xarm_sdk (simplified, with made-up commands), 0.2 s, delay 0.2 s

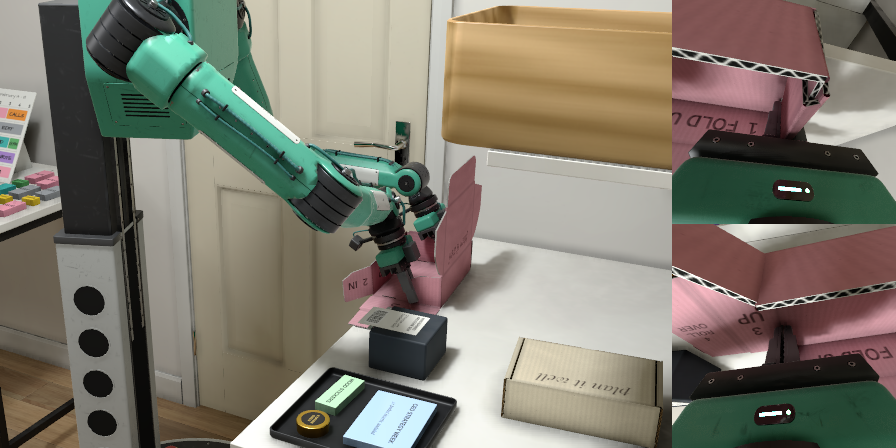R 527 75 18, 39 -11 -91, 29 96 0, 2. L 608 291 24, 48 -15 -87, 31 95 0, 9. Base. Camera 546 -1505 749, -11 93 -34, 99 12 1
right.set_servo_cartesian([526.8, 75.0, 17.8, 179.8, 24.1, 163.2])
right.set_gripper_position(18)
left.set_servo_cartesian([608.4, 291.1, 24.0, 179.7, 30.1, 162.1])
left.set_gripper_position(72)
base.move(0.0, 0.0, 0.0)

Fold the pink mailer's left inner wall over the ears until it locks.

right.set_servo_cartesian([528.6, 70.0, 1.2, 180.0, 24.0, 163.2])
right.set_gripper_position(6)
left.set_servo_cartesian([609.7, 292.7, 4.1, 179.0, 32.6, 161.8])
left.set_gripper_position(187)
